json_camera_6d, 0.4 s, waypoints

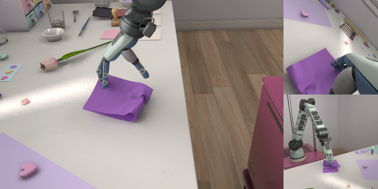R -41 -36 756, 24 82 52, -97 21 12, 81, tips 13 -11 103, 18 89 104, 3 90 105, -10 90 102, -23 88 86. Camera 1182, -4 -84 -54
{"arm": {"position": [-0.041, -0.036, 0.756], "rotation": [0.011, 0.535, -0.845, -0.971, 0.209, 0.120], "gripper": 0.081, "thumb": [0.013, -0.011, 0.103], "index": [0.018, 0.089, 0.104], "middle": [0.003, 0.090, 0.105], "ring": [-0.010, 0.090, 0.102], "little": [-0.023, 0.088, 0.086]}}

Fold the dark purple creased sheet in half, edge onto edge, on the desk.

{"arm": {"position": [-0.043, -0.012, 0.774], "rotation": [0.001, 0.540, -0.842, -0.972, 0.200, 0.127], "gripper": 0.081, "thumb": [0.013, -0.011, 0.104], "index": [0.018, 0.089, 0.104], "middle": [0.003, 0.090, 0.105], "ring": [-0.011, 0.090, 0.102], "little": [-0.023, 0.088, 0.086]}}
